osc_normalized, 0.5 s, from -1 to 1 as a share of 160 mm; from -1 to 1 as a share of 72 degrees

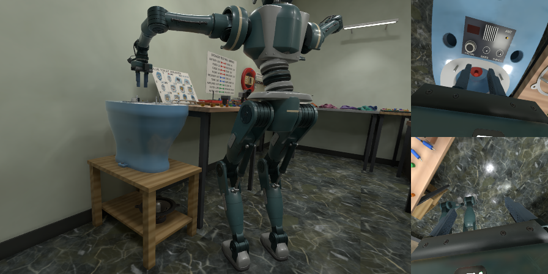R 348 -296 1025, 0 0 -100, 0 -100 0, 110. L 369 592 905, 0 1 -100, 56 -83 -1, 37. Base. Camera -878 643 846, 93 -33 -18, -33 -94 5

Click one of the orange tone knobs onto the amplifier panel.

[0.000, 0.000, 0.000, 0.000, 0.000, 0.000, -1.00, -0.082, -0.740, 0.064, 0.000, 0.000, 0.000, 0.33, 0.000, 0.000, 0.000]
